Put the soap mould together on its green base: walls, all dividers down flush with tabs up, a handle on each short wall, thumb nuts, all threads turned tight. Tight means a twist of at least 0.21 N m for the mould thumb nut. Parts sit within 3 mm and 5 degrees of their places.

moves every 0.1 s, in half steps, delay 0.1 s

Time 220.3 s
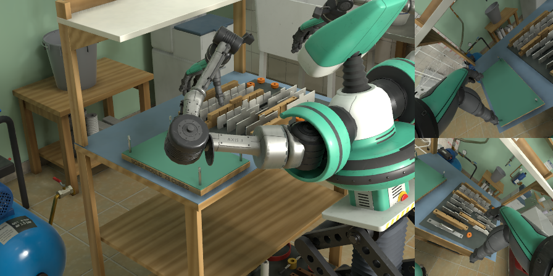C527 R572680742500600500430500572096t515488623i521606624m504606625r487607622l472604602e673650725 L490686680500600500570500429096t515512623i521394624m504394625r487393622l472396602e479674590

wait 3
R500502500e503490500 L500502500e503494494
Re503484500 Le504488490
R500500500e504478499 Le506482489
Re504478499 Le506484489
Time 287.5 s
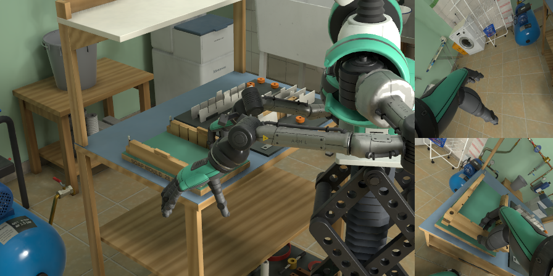C527 R500732674499600501426498568015t515531624i523561625m506561625r490543556l478542551e592707695 L485686535499600500598501478096t515512623i521394624m504394625r487393622l472396602e589633502

R501522499
R500520500
R500514500
Rt501512496i499494498m500494497
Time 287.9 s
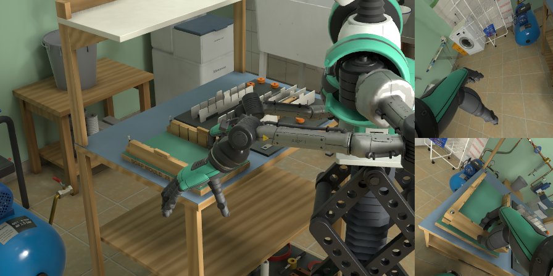C527 R500735674498600502426497567015t514531624i523561625m506561625r490543556l478542551e593707695 L485686535499600500598501478096t515512623i521394624m504394625r487393622l472396602e589633502

Rt500504499i500498499m500498499
Rt500499500i500501500m500501500
Rt500499500i500502500m500502500
Rt500499500i500502500m500502500
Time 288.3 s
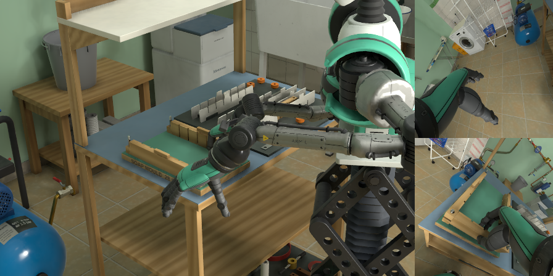C527 R500736674498600502426497567018t514529624i523562625m506562625r490543556l478542551e594707695 L485687535499600500598501478096t515512623i521394624m504394625r487393622l472396602e589633502

Rt500498500i500502500m500502500
R500500500t500497500i500503500m500503500
Ri500503500m500504500r500499502l500499501
Rr500497503l501498503
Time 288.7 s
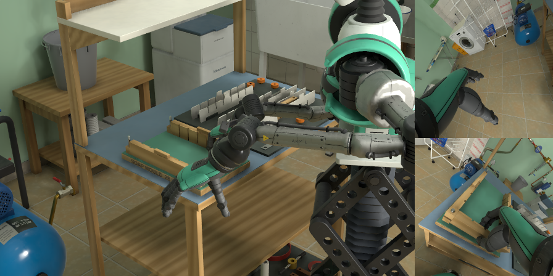C527 R500737674498600502426497567023t514527624i523565625m507565625r490543556l478542551e594707695 L485686535499600500598501478096t515512623i521394624m504394625r487393622l472396602e589633502

Rt501500500r500498506l501497504
Ri500501500r500499505l501499505
Rr500499504
Rr500500502l500500503
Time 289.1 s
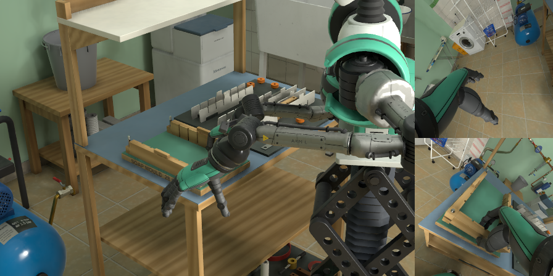C527 R500737674498600502426497567026t515526624i523567625m507568625r490540562l479539557e594707695 L485686535499600500598501478096t515512623i521394624m504394625r487393622l472396602e589633502

Rr500500502
Rr500500502l500500502
R499500499r500500502
R490498490e483500497
R480496477501502499500e465498499
R473494470e450494499
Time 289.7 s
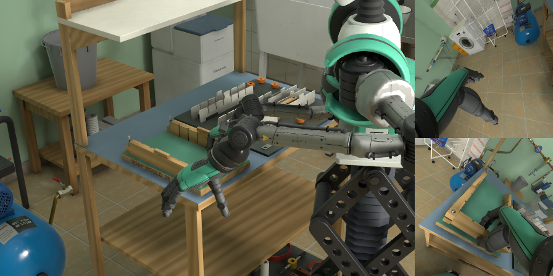C527 R499737673498600502426497567026t515526624i523567625m507568625r490540566l478539560e593707695 L485686535499600500598501478096t515512623i521394624m504394625r487393622l472396602e589633502

R469494469500502497500e453492490
R472494472e462494482
R476494476499502499500
R487496487
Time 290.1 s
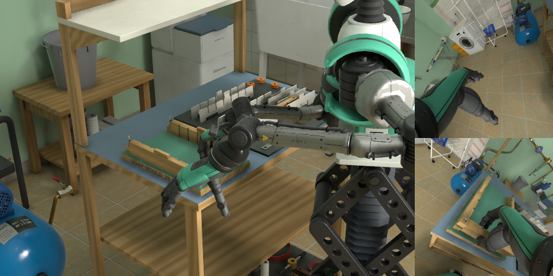C527 R493736667500600502427498568026t515526624i523567625m507568625r490540566l478539560e583706693 L485686535499600500598501478096t515512623i521394624m504394625r487393622l472396602e589633502

hold
R500500500
Rt500502500i500498500m500498500
Rt500504500i500496500m500495500
Rt500504500i500496500
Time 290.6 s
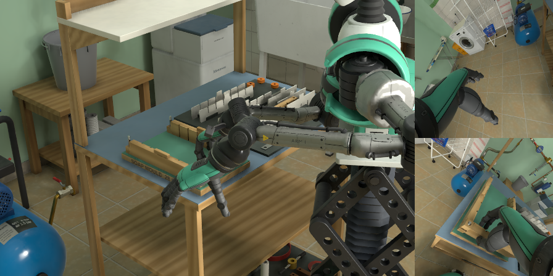C527 R492735665500600502427499569024t515527624i523566625m507566625r490540566l478539560e581705691 L485686535499600500598501478096t515512623i521394624m504394625r487393622l472396602e589633502

Rt500504500i500496500m500495500
Rt500499500i500496500m500495500
Ri500496500m499500500
Rt500505499i500499500m500498499
Rt501516496i499495498m500494497r500500498l501500498
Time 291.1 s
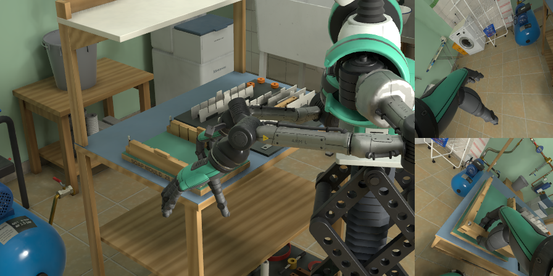C527 R491735665500600502427499569019t515528624i523561626m506562626r490540566l478539560e581705691 L485686535499600500598501478096t515512623i521394624m504394625r487393622l472396602e589633502

Rt502524492i498490496m500489495r500500497
Rt503525491i498488496m499488495r500500497l501500497
Ri499488496m499487495r500500497
Rr500500497l501500498
